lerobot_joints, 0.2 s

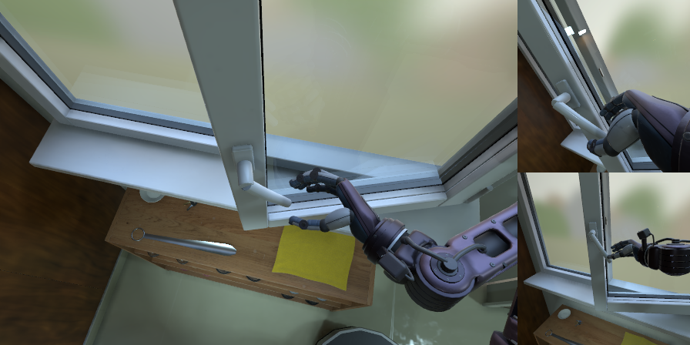R joints 8 122 22 123 57 -71 153, 470 -349 1559, 93 11 -35, 16 -98 12, 43, tips 13 12 104, 18 66 105, 3 68 105, -10 69 102, -23 67 92. Torso joints 873. Camera 471 -182 2023, 13 -39 -91, -97 -23 -4
{"j1.pos": 7.8, "j2.pos": 122.3, "j3.pos": 21.8, "j4.pos": 123.0, "j5.pos": 57.3, "j6.pos": -71.4, "j7.pos": 152.8, "grip.pos": 53, "thumb_x.pos": 13.1, "thumb_y.pos": 11.7, "thumb_z.pos": 104.4, "index_x.pos": 17.6, "index_y.pos": 66.0, "index_z.pos": 105.1, "middle_x.pos": 3.4, "middle_y.pos": 67.7, "middle_z.pos": 105.4, "ring_x.pos": -10.4, "ring_y.pos": 69.2, "ring_z.pos": 102.3, "little_x.pos": -23.4, "little_y.pos": 67.1, "little_z.pos": 91.6, "t1.pos": 873.4}

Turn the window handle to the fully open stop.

{"j1.pos": 0.2, "j2.pos": 124.4, "j3.pos": 23.2, "j4.pos": 120.6, "j5.pos": 53.9, "j6.pos": -69.2, "j7.pos": 157.5, "grip.pos": 43, "thumb_x.pos": 13.1, "thumb_y.pos": 15.6, "thumb_z.pos": 104.4, "index_x.pos": 17.6, "index_y.pos": 60.9, "index_z.pos": 105.1, "middle_x.pos": 3.4, "middle_y.pos": 62.6, "middle_z.pos": 105.4, "ring_x.pos": -10.4, "ring_y.pos": 64.2, "ring_z.pos": 102.3, "little_x.pos": -23.4, "little_y.pos": 61.3, "little_z.pos": 91.6, "t1.pos": 873.4}
